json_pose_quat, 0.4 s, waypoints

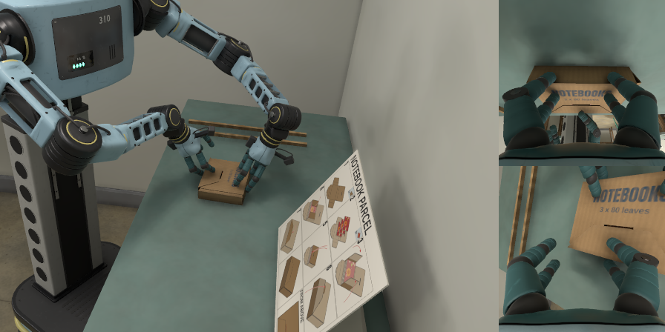R 304 220 64, 15 63 -76, 60 -67 -43, 70, tips 18 -44 131, 19 43 131, -19 42 131, -19 -44 131. L 431 245 45, -35 -18 -92, 45 -89 0, 71, tips 19 44 131, 19 -44 130, -19 -44 131, -19 44 131. Base. Camera 1022 -718 801, -44 72 -54, 82 56 9
{"right": {"position": [0.304, 0.220, 0.064], "rotation": [0.296, -0.897, -0.277, -0.176], "gripper": 0.070, "thumb": [0.018, -0.044, 0.131], "index": [0.019, 0.043, 0.131], "middle": [-0.019, 0.042, 0.131], "ring": [-0.019, -0.044, 0.131]}, "left": {"position": [0.431, 0.245, 0.045], "rotation": [0.046, 0.954, 0.226, -0.194], "gripper": 0.071, "thumb": [0.019, 0.044, 0.131], "index": [0.019, -0.044, 0.130], "middle": [-0.019, -0.044, 0.131], "ring": [-0.019, 0.044, 0.131]}, "base": [0.000, 0.000, 0.000]}

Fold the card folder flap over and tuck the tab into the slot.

{"right": {"position": [0.316, 0.208, 0.084], "rotation": [0.300, -0.904, -0.272, -0.140], "gripper": 0.074, "thumb": [0.018, -0.043, 0.132], "index": [0.019, 0.046, 0.132], "middle": [-0.019, 0.048, 0.131]}, "left": {"position": [0.425, 0.255, 0.067], "rotation": [0.073, 0.957, 0.230, -0.162], "index": [0.019, -0.043, 0.131], "middle": [-0.019, -0.043, 0.131], "ring": [-0.019, 0.043, 0.132]}}
